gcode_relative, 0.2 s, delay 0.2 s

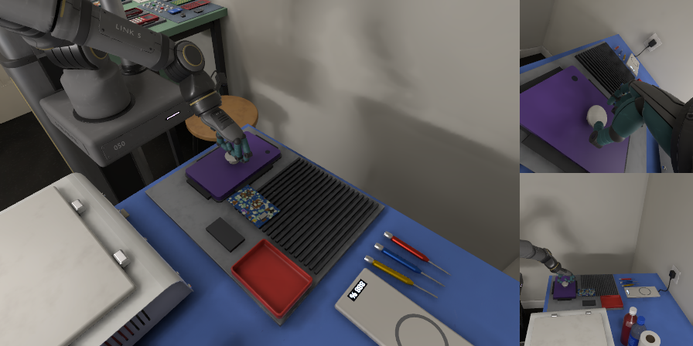R 420 98 44, 0 0 -100, 100 -5 0, 24, tips 14 13 91, 13 63 92, 5 36 64. Base. Camera 807 -229 501, -48 51 -71, 75 67 -3

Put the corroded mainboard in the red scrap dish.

G91 G1 X42.3 Y-19.3 Z0.5 A0.2 B-0.1 C1.3 S7.4
M100 (thumb) -0.1 1.3 0.4
M100 (index) -0.1 -1.2 0.2
